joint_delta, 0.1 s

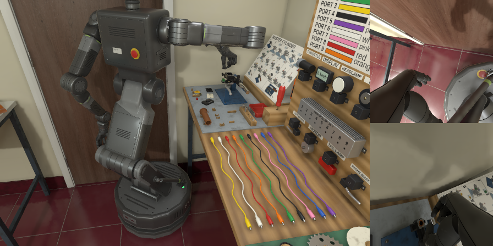R joints 81 57 -98 110 42 -71 75, 484 -290 962, -4 -12 -99, 98 -21 -1, 6, tips 18 32 107, 18 62 108, 6 43 74, -10 41 66, -22 39 59. L joints -44 6 1 76 3 -39 89, -70 258 531, -11 -55 -83, 5 -84 54, 96, tips 15 12 123, 21 -106 124, 4 -106 125, -13 -107 122, -28 -104 102. Torso joints 383. Base. Camera -917 -742 1484, 74 40 -54, 47 -88 0

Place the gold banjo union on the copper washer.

R502501501502503498499502t500497500i499502500m500500500r500499500l500500500 Li500500500m500500500 B500500500
